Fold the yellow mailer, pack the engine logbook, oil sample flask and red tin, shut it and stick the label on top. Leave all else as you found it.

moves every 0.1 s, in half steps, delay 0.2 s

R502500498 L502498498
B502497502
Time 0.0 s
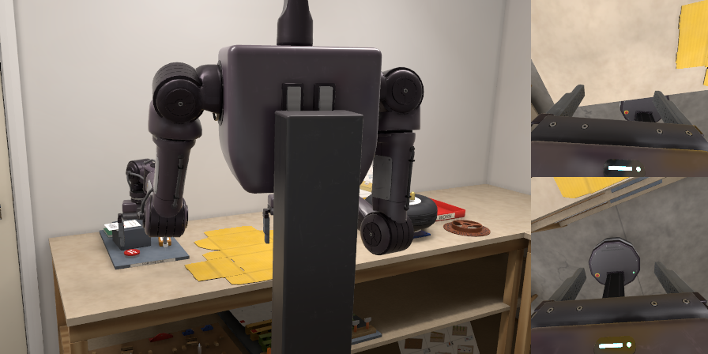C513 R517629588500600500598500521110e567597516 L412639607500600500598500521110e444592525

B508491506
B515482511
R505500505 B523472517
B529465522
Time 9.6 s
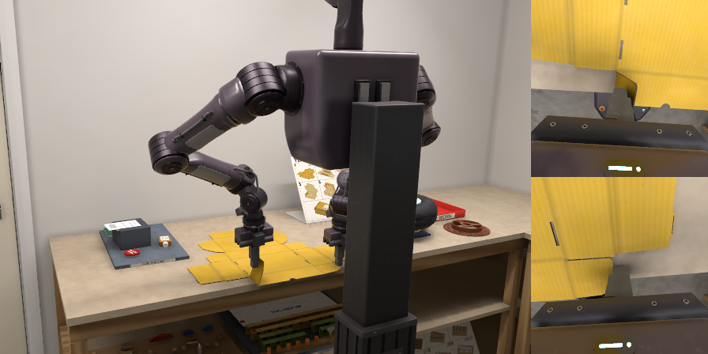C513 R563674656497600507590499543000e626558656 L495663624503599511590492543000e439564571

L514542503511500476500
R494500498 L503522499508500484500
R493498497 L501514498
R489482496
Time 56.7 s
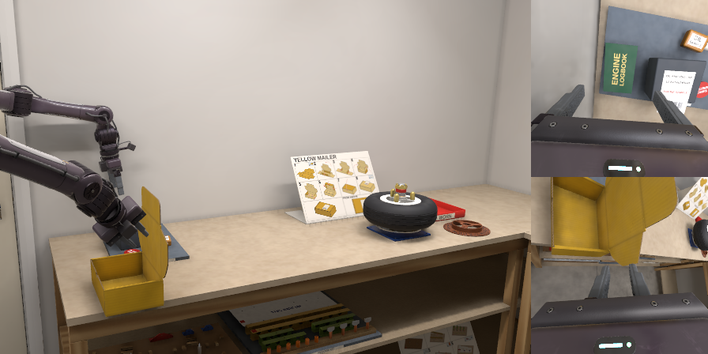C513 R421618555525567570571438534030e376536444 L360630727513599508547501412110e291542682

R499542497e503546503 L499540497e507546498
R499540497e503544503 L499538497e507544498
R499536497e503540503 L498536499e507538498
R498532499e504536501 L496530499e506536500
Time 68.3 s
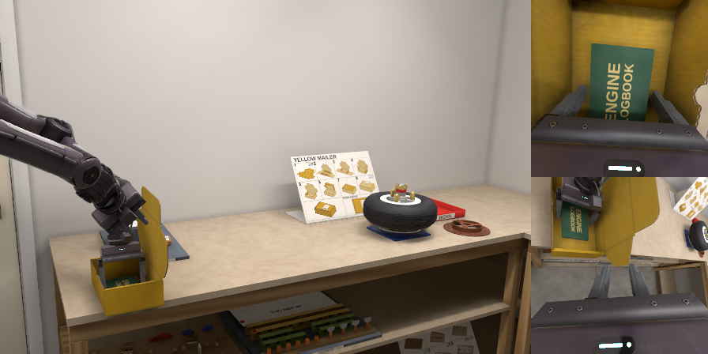C513 R422609555525567570571438534030e376528444 L397672602512596475410500457102e333565650

hold
R496460500501500498500 L494456498501500487500e482480536
R493420502503500497500 L491412496499500474500e458464570
R489406500501498496500 L485396499496500471500e446462574
R487414501501498496500 L481402504497498473497e447466561
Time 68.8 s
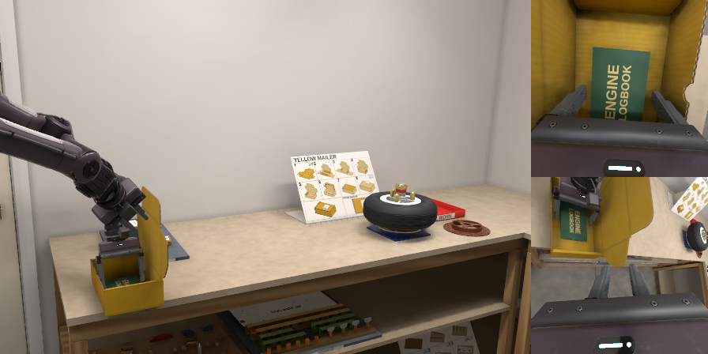C513 R422603555525566571570437533030e374528443 L397665601518595475410506457102e331564653

R494446500 L476420529498488482500
R500484500 L465442557498478493500
L460464577497472501500
L455478583497468507500
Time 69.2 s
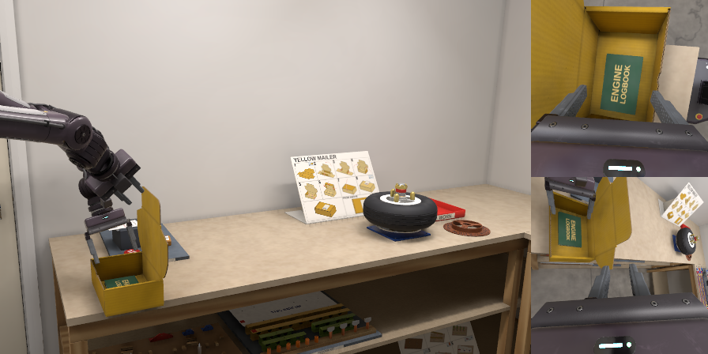C513 R420588554526565572569436533030e368527439 L392646605535591476415520451102e318556668

L452482586497466507500
L450482586498466506500e436470527
L450482586498466506500e438466523
L452480586498466506500
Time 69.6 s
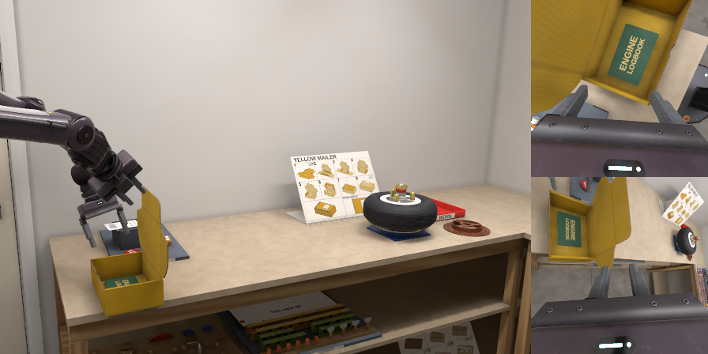C513 R421589555526565572569436533030e368527439 L382641623536592483429515431099e302551677

L464476589498468506500
L479472588499468504500
L504462585499466504500
R498498499 L525456580499466504500
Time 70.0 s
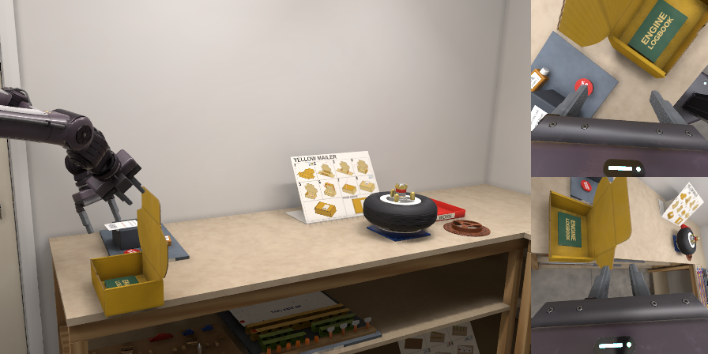C513 R420589555526565572569436533030e368527439 L373636643536593491449511415099e288543681

L540450573497466501500
L547448567497466501500
L548446565500466500500
L547444563500466500500e540482501
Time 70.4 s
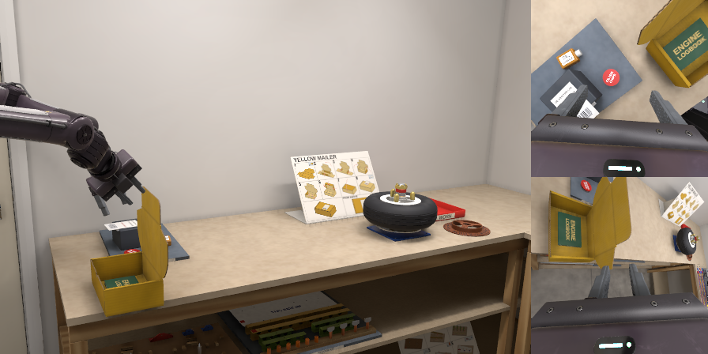C513 R421589555526565572569436533030e368527440 L380626660536593498472509404099e285539682

L545438562498464499500e539484500
L544434560499464497500e542486497
L540434556499466497500
L540432556499466497500
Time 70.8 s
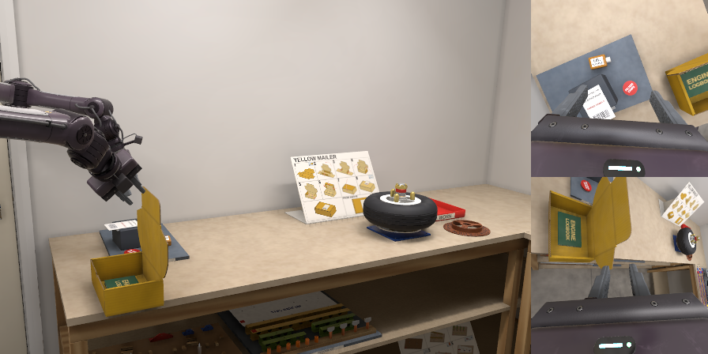C513 R421589555526565572569436533030e368527439 L390613675535593507499508400099e293536682

L540432556499466497500
L537436553500468496500
L522460532499482497500
hold
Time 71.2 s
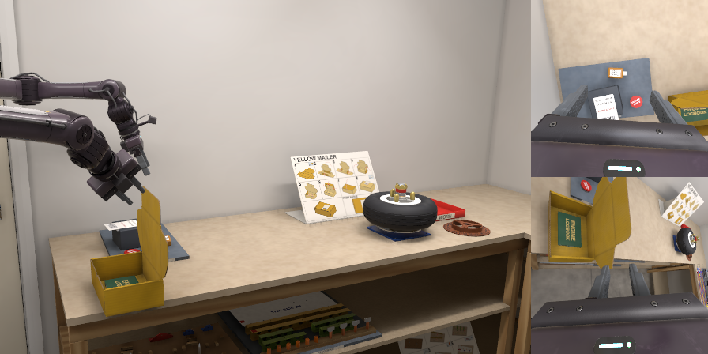C513 R421589555526565572569436533030e368527439 L400599688534593515525506403099e301533681

hold
L496498499
hold
hold
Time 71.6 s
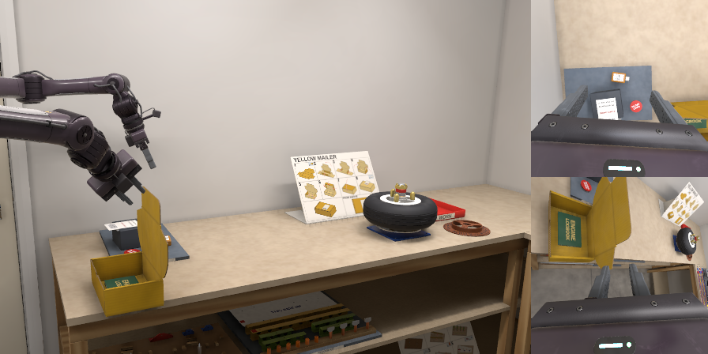C513 R421589555526565572569436533030e368527439 L402595690534593516530505405099e304531680

R500498500 L501500498
R501496503
hold
hold
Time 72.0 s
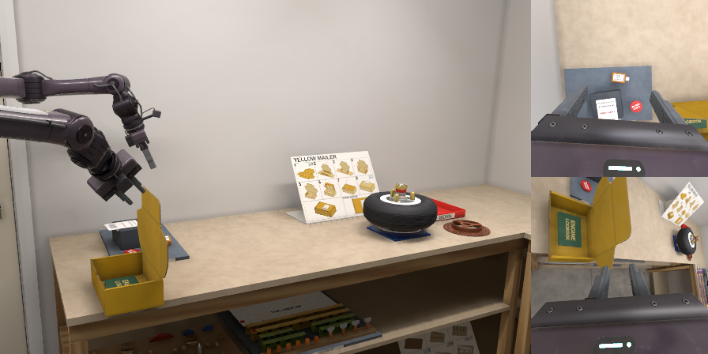C513 R421589555526565572569436533030e368527439 L402595690534593516530505405099e304531680

hold
R496502499 L498502499
R496510499e507510503 L498508499e507508498
R498520499e507522503 L498520499e505518498
R498528499e507534503 L498530499e504532500
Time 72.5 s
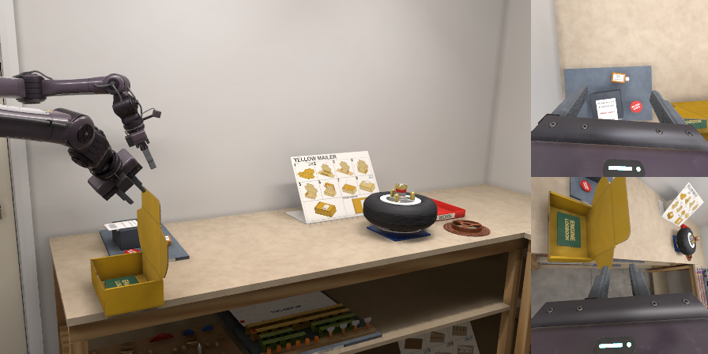C513 R421589555526565572569436533030e368527440 L402596690534593516530505405099e305531680

R498538499e506540502 L498538499e504540500
R496548499e507544503 L496546499e504546500
R498554499e509544504 L496554499e505550498
R498548499e509544504 L496548499e505548498
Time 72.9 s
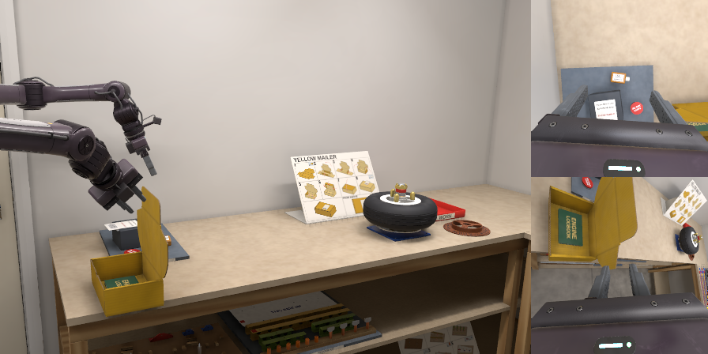C513 R421596555526565572569436533030e368534440 L402603690534593516530505405099e305537680

R498544499e507544503 L498542499e505544498
R496540499e506542502 L498540499e505542498
R496536499e506542502 L496538499e505542498
R498536499e506542502 L498536499e505542498
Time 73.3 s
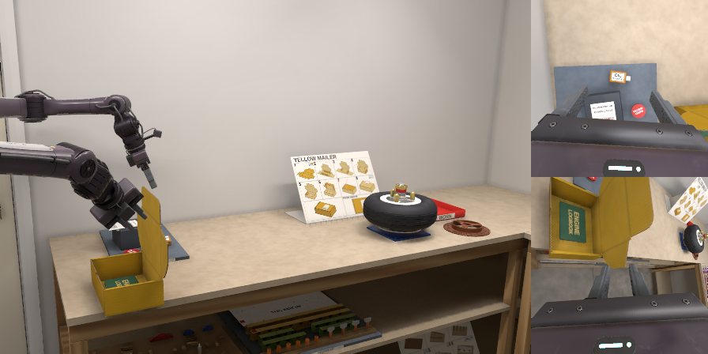C513 R421607555526565572569436533030e369543440 L402614690534593516530505405099e305548680

R498540499e507542503 L498540499e505542498
R498542499e507540503 L498542499e505542498
R497536501e507538503 L498538499e505540498
R497536501e506538502 L498534499e504538500
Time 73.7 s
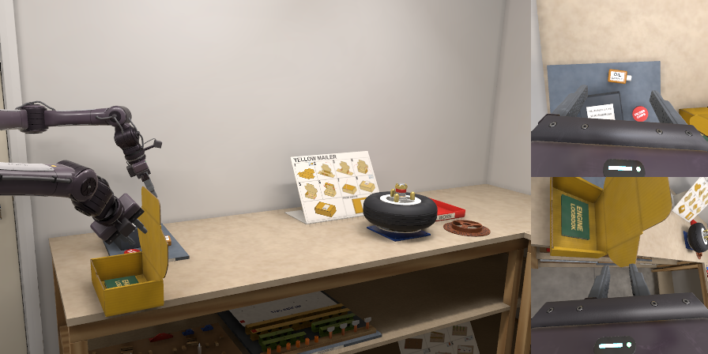C513 R421616555526565572569436533030e369553440 L402623690534593516530505405099e305557680

R496538499e506540502 L496536499e504540500
R497540497e506540502 L496540499e504542500
R498538499e506540502 L498538499e505540498
R498538499e507540503 L498538499e505540498
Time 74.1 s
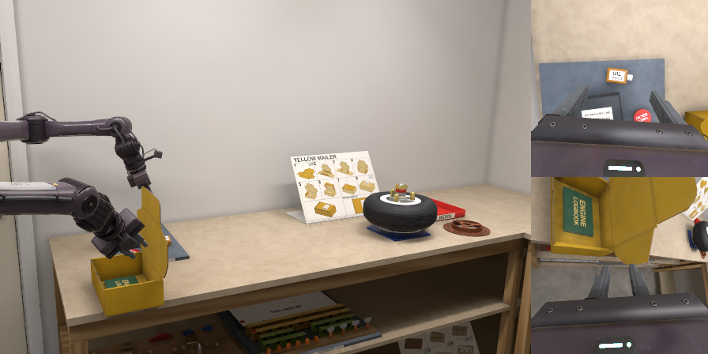C513 R421625555526565572569436533030e369562440 L402632690534593516530505405099e305566680

R498536499e506540502 L498538499e505540498
R498536499e506540502 L498536499e505540498
R498530499e504540501 L498528499e504538500
R498518499e504532501 L498518499e504528500
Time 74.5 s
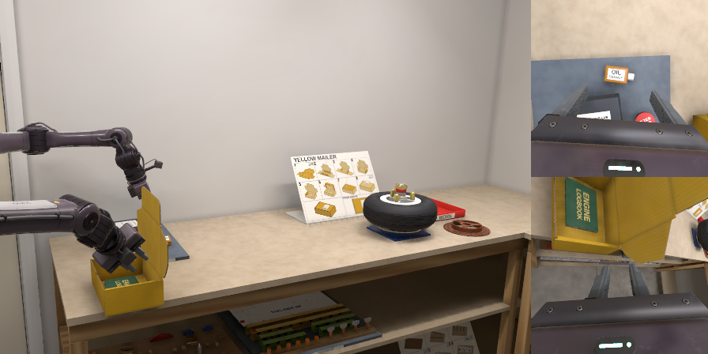C513 R421634555526565572569436533030e369570440 L402641690534593516530505405099e305575680

R496508499
L496500499
hold
hold
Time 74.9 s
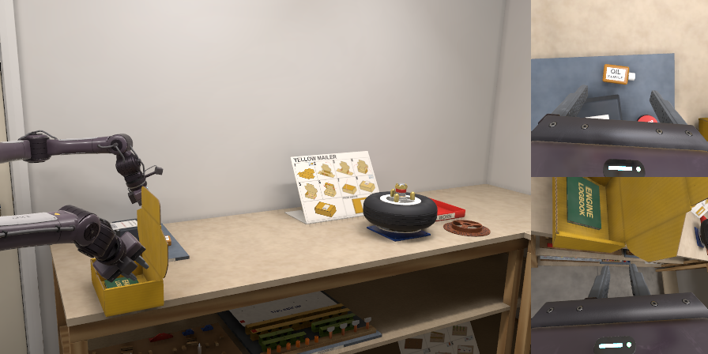C513 R421638555526565572569436533030e368577440 L402645690534593516530505405099e305581680

hold
L512528507495500509500
L525554514489502517500
L530566516488504519500
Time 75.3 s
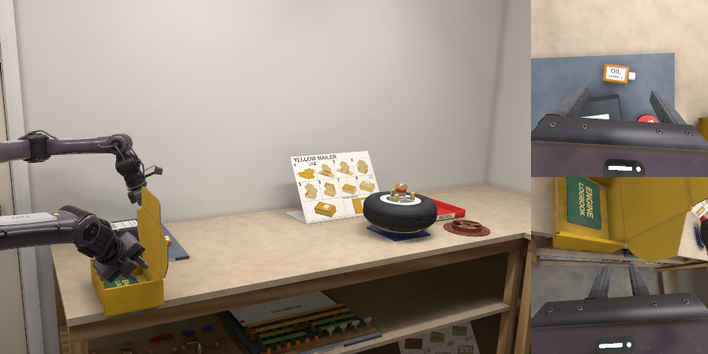C513 R421638555526565572569436533030e368577440 L402645690534593516530505405099e305580680

L527558514489504517500
L512532507494502510500
L499506502
hold
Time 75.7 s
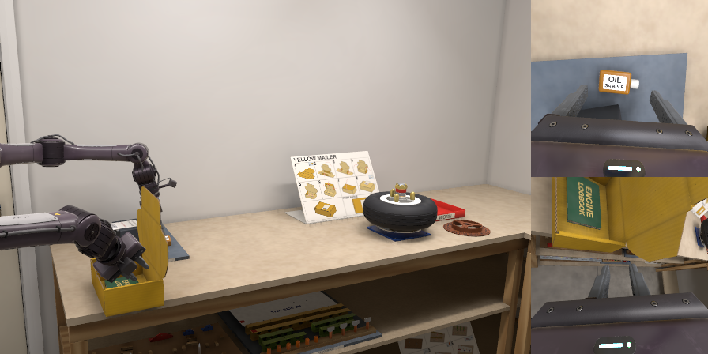C513 R421639555526565572569436533030e368577440 L408659693521597507527501404099e322583673

hold
hold
hold
L500502500
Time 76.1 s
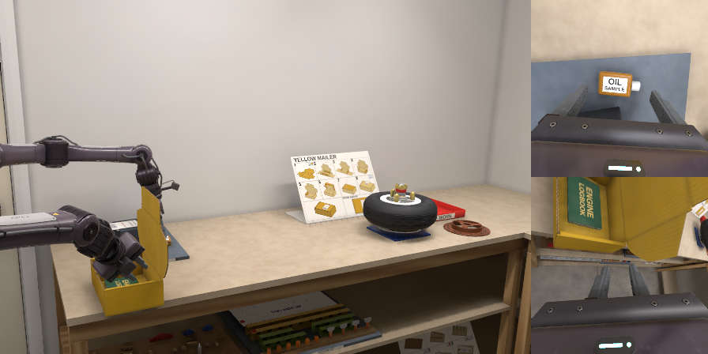C513 R421638555526565572569436533030e368577440 L408659694520598506527500404099e323583672

hold
hold
hold
hold
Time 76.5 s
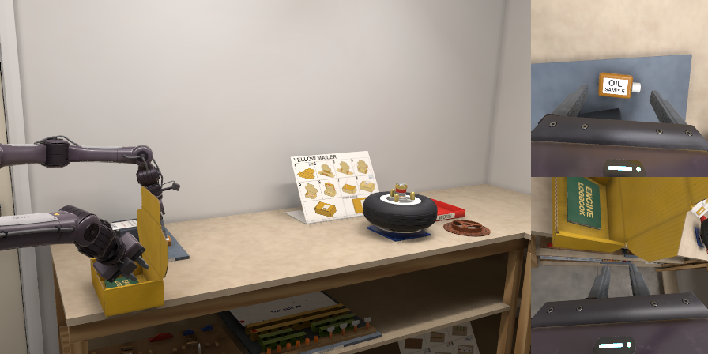C513 R421639555526565572569436533030e368577440 L409660694520598506527501404099e324583672

L502520501
L506542502
L506546500
L504536501500500500473
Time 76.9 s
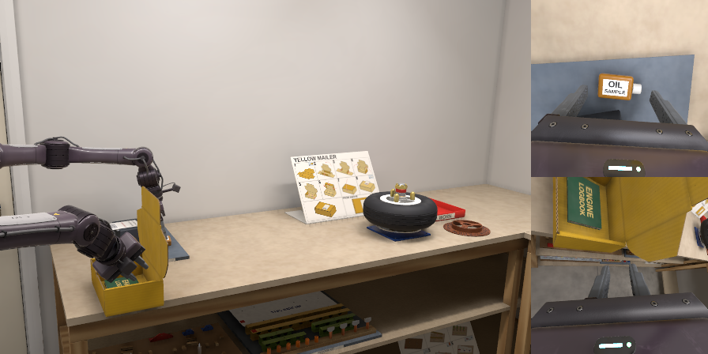C513 R421638555526565572569436533030e368577440 L410663694520598506527500404099e324584671

L502520501
hold
hold
hold
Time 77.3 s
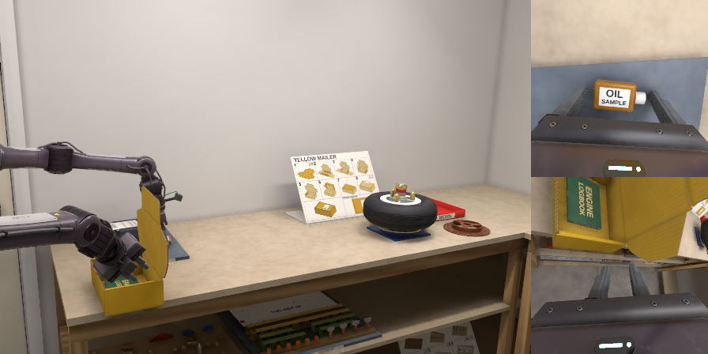C513 R421639555526565572569436533030e368577440 L411670695520598506527501404098e328587669

hold
hold
L497498497500500500494
hold
hold
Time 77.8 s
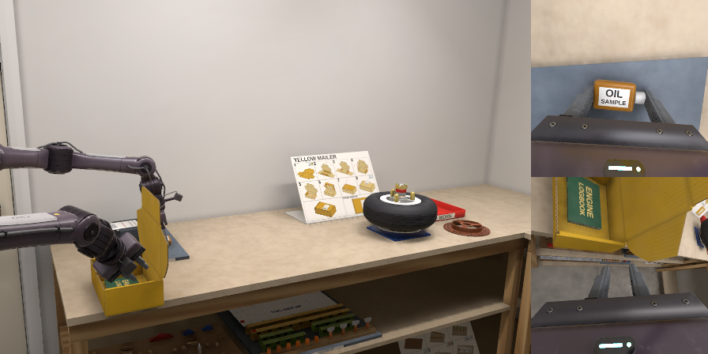C513 R421638555526565572569436533030e368577440 L411670695520598506527500404077e327587669

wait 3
L496496500
L494496500
hold
hold
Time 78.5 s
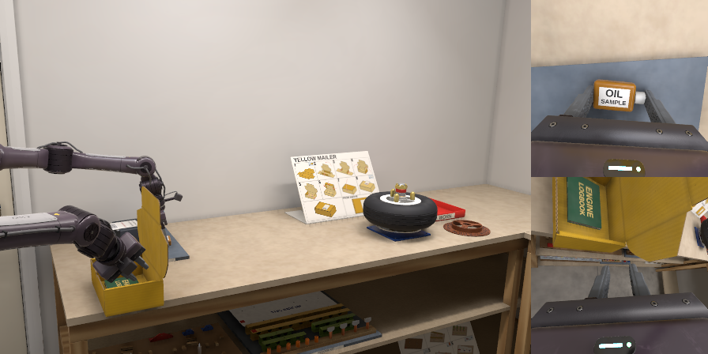C513 R421639555526565572569436533030e368577440 L411670694520598506527501404077e327587669

hold
R498496499 L498496499
R498488499e507490503 L498488499e508488495
R497476501e507478503 L496476499e508476495
R496468500e507466503 L496466499e507468494
R498458499e507460503 L496460499e508462495
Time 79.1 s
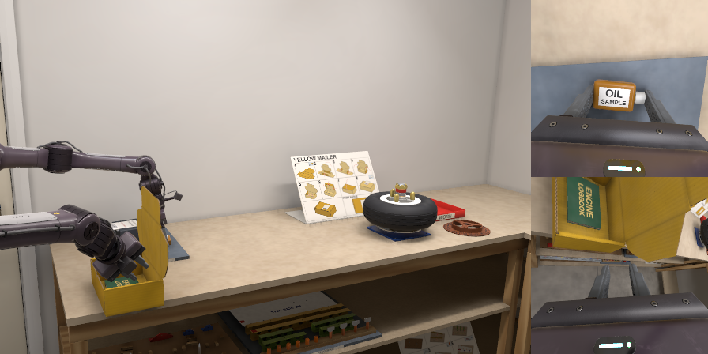C513 R421637555526565572569436533030e368576440 L411669694520598506527501404077e327586669

R498450499e506460502 L496450499e506456496
R498452499e506462502 L496450499e506458496
R498454499e506460502 L496454499e507460494
R498458499e507456503 L496456499e508460495
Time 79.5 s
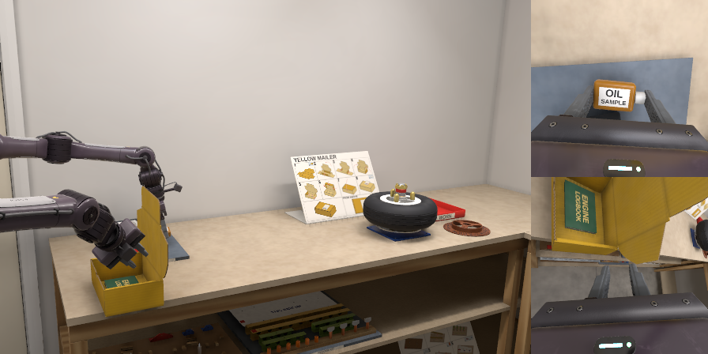C513 R421628555526565572569436533030e368568439 L411660694520598506527500404077e327578670

R496458499e507456503 L496458499e508458495
R496458499e507458503 L496458499e508458495
R498458499e507458503 L496456499e508460495
R498456499e507456503 L496456499e508460495
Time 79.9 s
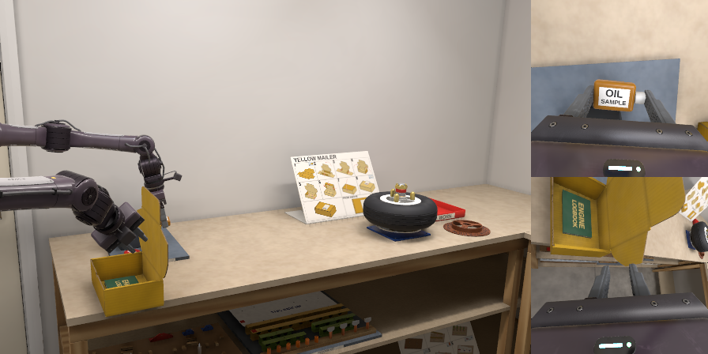C513 R421619555526565572569436533030e368559439 L411650694520598506527501404077e327568670

R498456499e507456503 L496456499e508458495
R496458500e507458503 L496456499e508458495
R497458501e507458503 L496456499e508460495
R498458499e507458503 L496460500e509460493
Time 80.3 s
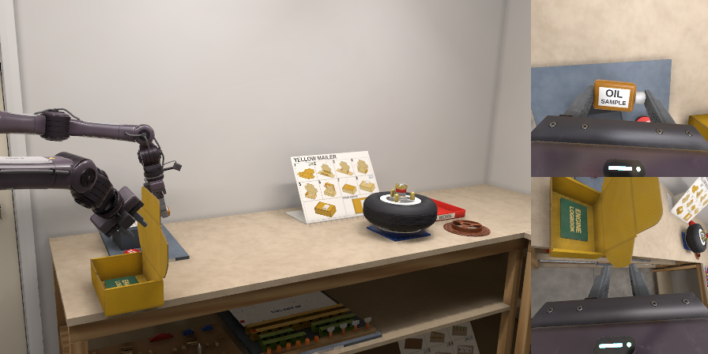C513 R421609555526565572569436533030e368549439 L411640694520598506527501404077e327559670

R498456499e507456503 L496456500e509458493
R498454499e507454503 L496452499e508456495
R496454499e507454503 L496454499e508456495
R496456499e507456503 L496456499e509458493
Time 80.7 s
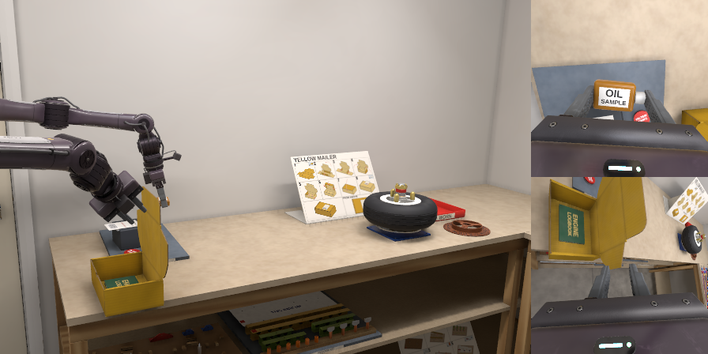C513 R421600555526565572569436533030e368540439 L411631695520598506527501404077e327549670

R496462500e509456504 L496462499e509460493
R498470499e510458506 L496472499e512466492
R498484499e511474504 L496482499e511482494
Le508494495
